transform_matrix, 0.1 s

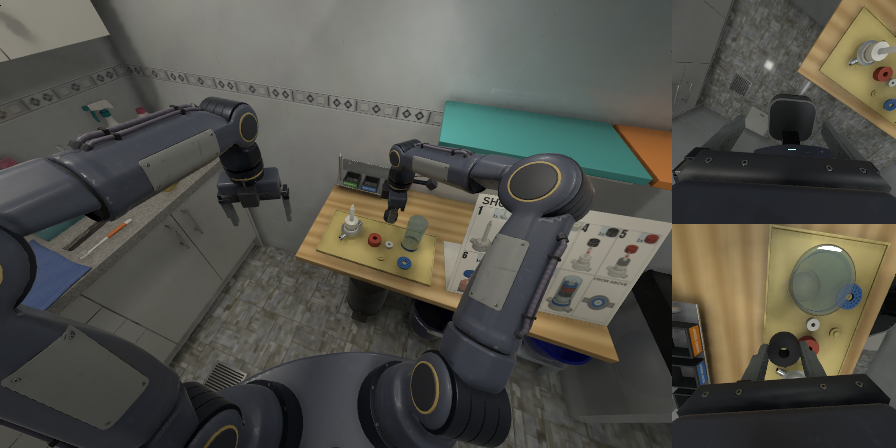R 550 -252 108, 1 0 -100, -97 26 -1, 43. L 431 114 273, 0 0 -100, 0 -100 0, 110. Base. Camera 50 -10 679, 64 -8 -76, -12 -99 0
right matrix: -0.260 -0.966 0.006 0.550 -0.966 0.260 0.001 -0.252 -0.002 -0.005 -1.000 0.108; gripper: 0.043
left matrix: 1.000 0.000 -0.002 0.431 0.000 -1.000 0.001 0.114 -0.002 -0.001 -1.000 0.273; gripper: 0.110
base: 0.000 0.000 0.000

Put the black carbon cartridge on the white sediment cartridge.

right matrix: -0.259 -0.966 0.004 0.556 -0.966 0.259 0.000 -0.219 -0.001 -0.004 -1.000 0.143; gripper: 0.033
left matrix: 1.000 0.000 -0.001 0.431 0.000 -1.000 0.000 0.114 -0.001 0.000 -1.000 0.273
